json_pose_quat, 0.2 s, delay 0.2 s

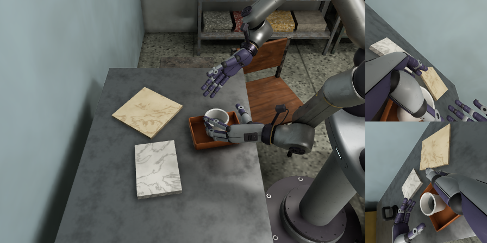R 539 -37 977, 1 99 -13, 78 -9 -62, 34, tips 61 114 82, 33 159 105, 5 170 111, -22 160 106. L 562 66 938, 50 -84 -22, -84 -53 8, 106, tips 17 11 136, 28 -114 138, 5 -114 138, -17 -114 134. Camera 627 720 1637, 7 -66 -75, -100 -8 -2
{"right": {"position": [0.539, -0.037, 0.977], "rotation": [0.594, -0.678, -0.321, -0.290], "gripper": 0.034, "thumb": [0.061, 0.114, 0.082], "index": [0.033, 0.159, 0.105], "middle": [0.005, 0.170, 0.111], "ring": [-0.022, 0.160, 0.106]}, "left": {"position": [0.562, 0.066, 0.938], "rotation": [0.329, 0.694, -0.357, 0.532], "gripper": 0.106, "thumb": [0.017, 0.011, 0.136], "index": [0.028, -0.114, 0.138], "middle": [0.005, -0.114, 0.138], "ring": [-0.017, -0.114, 0.134]}}

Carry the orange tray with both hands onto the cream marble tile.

{"left": {"position": [0.521, 0.068, 0.952], "rotation": [0.379, 0.726, -0.231, 0.526], "ring": [-0.018, -0.114, 0.134]}}
